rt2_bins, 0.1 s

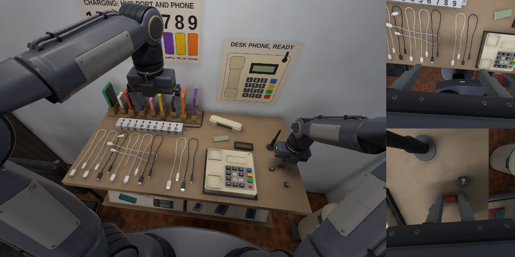R 451 -313 878, 0 0 -100, -9 -100 0, 28. L 417 156 1167, 0 0 -100, 0 -100 0, 110. Base. Camera 50 9 1511, 66 8 -75, 12 -99 0

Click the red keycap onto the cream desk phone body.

0 128 128 128 128 128 128 255 128 128 128 128 128 128 0 128 128 128
